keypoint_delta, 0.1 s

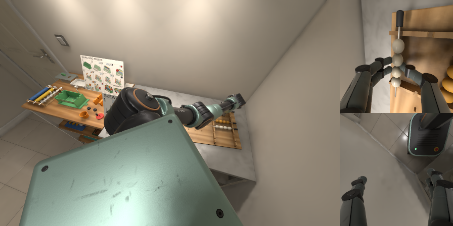R 270 685 -258, 2 99 -12, -47 12 88, 126, tips 0 -75 146, 12 74 147, -12 74 147. L 405 693 557, 6 90 43, -14 44 -89, 14, tips 0 15 145, 12 -16 146, -12 -15 146. Base. Head 66 52. Camera 1589, 0 79 61, 100 0 0

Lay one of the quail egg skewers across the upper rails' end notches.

R500500500 L499463501501495512498506489t500490495i500508497m500509497 E499500
